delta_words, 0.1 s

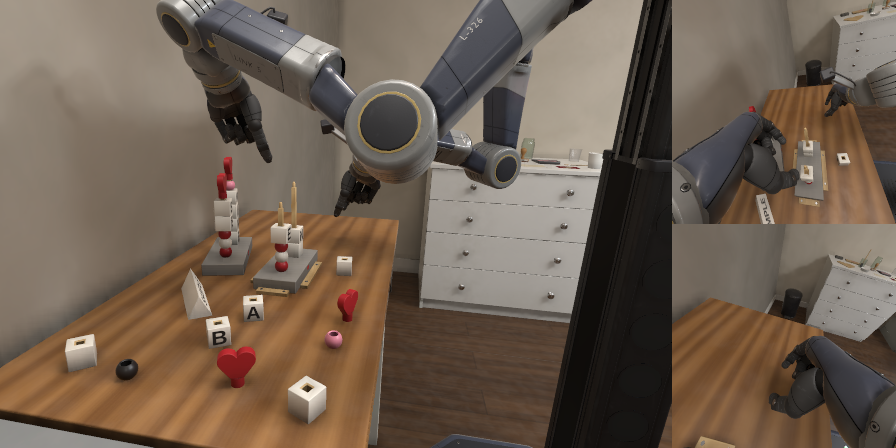R 19 227 918, -38 92 12, 29 0 96, 27, tips 15 17 124, 15 76 126, 6 43 74, -10 40 66, -21 39 60. L -120 78 697, 37 92 11, 27 1 -96, 27, tips 15 -17 124, 15 -76 125, 6 -43 74, -10 -40 66, -21 -39 59. Base. Camera 321, 1 28 96, 100 -2 0

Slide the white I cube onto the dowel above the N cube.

R right 2 down 8 near 48 ccw 4t500500500m500500500r500500500l500500500 L left 2 up 10 near 33 ccw 8 close 1t500500500m500500500l500500499 B500500500
